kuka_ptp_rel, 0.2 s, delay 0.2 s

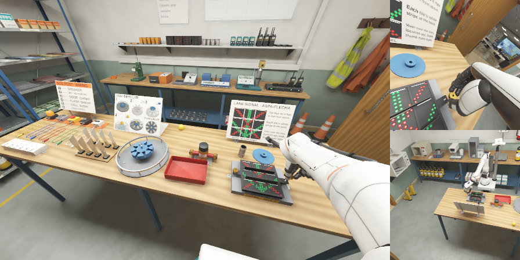R joints 14 -11 129 -56 45 58, 500 -194 106, 1 -6 -100, 57 -82 5, 16, tips 22 47 176, 34 84 178, 9 84 178, -14 61 80, -31 59 72. Torso joints 453. Base. Camera 26 176 656, 79 18 -59, 23 -97 0

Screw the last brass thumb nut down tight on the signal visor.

PTP_REL {A1 0.04, A2 0.19, A3 -0.21, A4 0.29, A5 0.15, A6 -0.34}
GRIP(0.7)
